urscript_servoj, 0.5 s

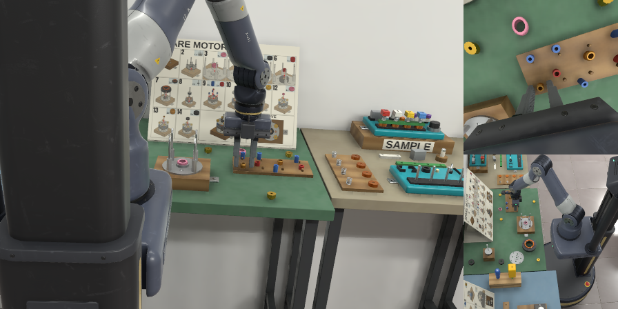R joints 40 49 95 0 36 -37, 391 -272 25, 0 0 -100, -4 -100 0, 27. Torso joints 521. Base. Camera -681 -148 491, 92 -8 -38, -6 -100 7
servoj([0.6900, 0.8537, 1.6596, 0.0021, 0.6290, -0.6501])
rq_move(193)
set_torso([0.521])
set_base([0.000, 0.000, 0.0000])

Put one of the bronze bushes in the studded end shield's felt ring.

servoj([0.6878, 0.8527, 1.6597, 0.0018, 0.6309, -0.6477])
rq_move(255)
set_base([0.000, 0.000, 0.0001])
